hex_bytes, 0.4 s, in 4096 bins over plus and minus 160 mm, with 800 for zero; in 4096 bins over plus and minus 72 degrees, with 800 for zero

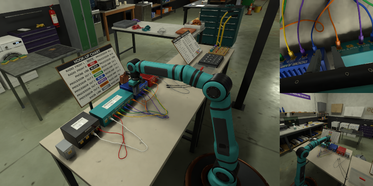R -66 725 1059, -1 100 -1, -58 -1 -82, 28. Base. Camera 815, -3 57 82, 100 5 0

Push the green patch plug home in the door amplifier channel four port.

7D127A81D800800800C5F800800800
